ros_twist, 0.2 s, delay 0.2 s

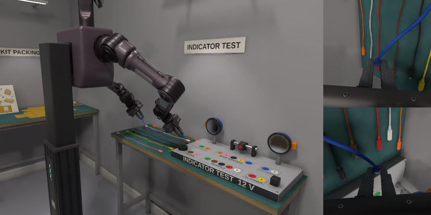R 515 -223 878, 59 -27 -76, 79 3 61, 12. L 480 121 925, 66 7 -75, -75 6 -66, 12. Base. Camera -464 -1091 1316, 67 71 -21, 73 -68 1

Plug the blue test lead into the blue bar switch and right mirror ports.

right_twist: {linear: {x: -0.021, y: -0.016, z: 0.132}, angular: {x: 1.01, y: 0.04, z: -0.28}}
right_gripper: {position: 0.000}
left_twist: {linear: {x: 0.005, y: -0.123, z: 0.130}, angular: {x: -0.97, y: 0.33, z: 0.23}}
left_gripper: {position: 0.000}
cmd_vel: {linear: {x: 0.000, y: 0.000}, angular: {z: 0.00}}
